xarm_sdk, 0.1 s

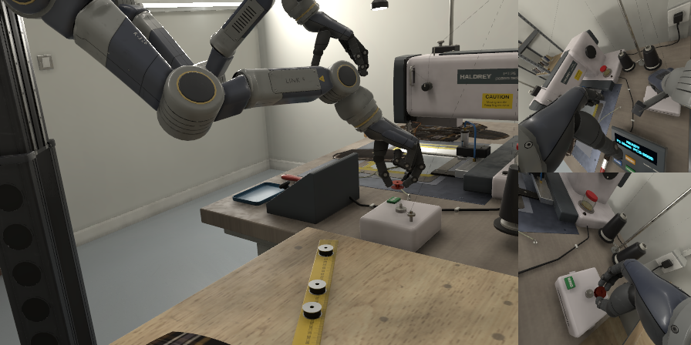R 677 -137 923, 0 0 -100, 99 -11 0, 18, tips 15 30 124, 24 64 125, 6 63 125, -10 43 56, -22 42 51. L 601 24 1133, 0 0 -100, -100 0 0, 96, tips 15 12 123, 21 -106 124, 4 -106 125, -13 -107 122, -28 -104 102. Camera 368 -1026 1226, 4 96 -28, 99 -6 -9
right.set_servo_cartesian([677.5, -137.0, 923.3, 179.8, 0.1, 83.5])
right.set_gripper_position(160)
right.move_thumb(14.7, 30.3, 124.0)
right.move_index(24.0, 63.9, 124.8)
right.move_middle(6.5, 62.8, 125.2)
right.move_ring(-10.0, 43.2, 55.7)
right.move_little(-22.0, 42.2, 50.7)
left.set_servo_cartesian([601.0, 23.7, 1132.7, 179.9, 0.1, -90.0])
left.set_gripper_position(850)
left.move_thumb(15.0, 12.0, 123.1)
left.move_index(21.1, -105.7, 124.2)
left.move_middle(4.0, -106.2, 125.3)
left.move_ring(-12.6, -106.9, 121.5)
left.move_little(-28.2, -104.4, 102.2)

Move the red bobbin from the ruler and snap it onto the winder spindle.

right.set_servo_cartesian([681.1, -132.8, 908.3, 179.5, 0.3, 84.0])
right.set_gripper_position(28)
right.move_thumb(15.7, 43.0, 120.2)
right.move_index(23.0, 58.4, 123.1)
right.move_middle(6.3, 55.7, 122.3)
right.move_ring(-10.2, 43.5, 55.6)
right.move_little(-21.6, 42.2, 50.7)
left.set_servo_cartesian([601.0, 23.6, 1132.6, 179.9, 0.1, -90.0])
